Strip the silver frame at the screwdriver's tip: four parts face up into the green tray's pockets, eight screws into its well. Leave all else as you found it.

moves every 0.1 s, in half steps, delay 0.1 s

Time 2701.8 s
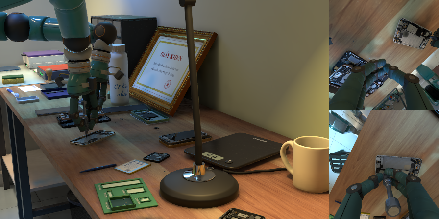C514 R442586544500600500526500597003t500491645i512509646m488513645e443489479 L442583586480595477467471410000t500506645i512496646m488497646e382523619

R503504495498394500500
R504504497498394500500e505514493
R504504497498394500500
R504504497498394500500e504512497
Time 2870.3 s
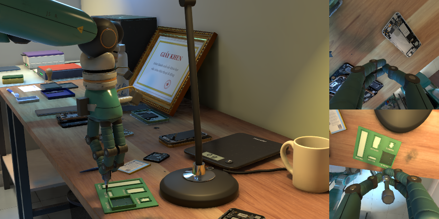C514 R469577448500600500562500422004t500489644i512510646m488511645e412495405 L450582580483596477471473408000t500504644i512496645m488496646e387524610

L499500504
L500500500
hold
R498498502
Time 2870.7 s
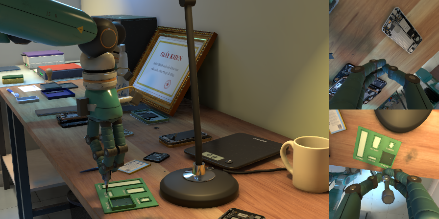C514 R469577448500600500562500422004t500489644i512510646m488511645e412495405 L450583581480595476467471410000t500504644i512496645m488496646e388524608

R496484515500502500500
R493472534 Li500501500
R486480565500502500500
R481494592500504500500
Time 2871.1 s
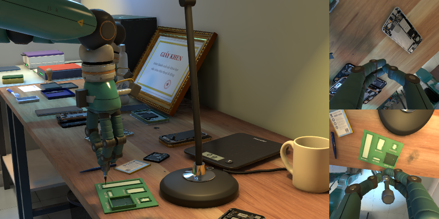C514 R467573455500600500561500421004t500489644i512510646m488511645e414495407 L450583581481595477467471410000t500505644i512497646m488496646e388524608

R479500605500504500500
R479500605500504500500
R477500607500504500500
R477500607500504500500
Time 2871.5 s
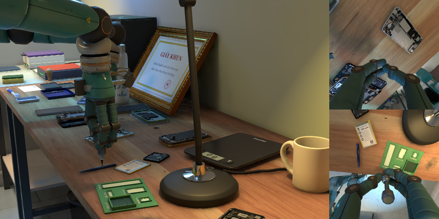C514 R462573478500600500558500419004t500489644i512510646m488511645e425500415 L450583581480595477467471410000t500505644i512497646m488496645e388524608

R477500605500504500500e552514560
R479500605
R479500605500504502500
R477500605
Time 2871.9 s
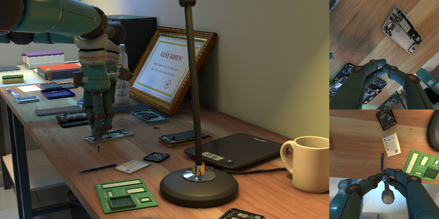C514 R458573500500600499556500417004t500489644i512510646m488511645e437503430 L450583581481595477467471410000t500505644i512497646m488496645e388524609

R477500605500504500500
R477500605500504498500
R477498605502504500500e530506594
R478500603502504500500
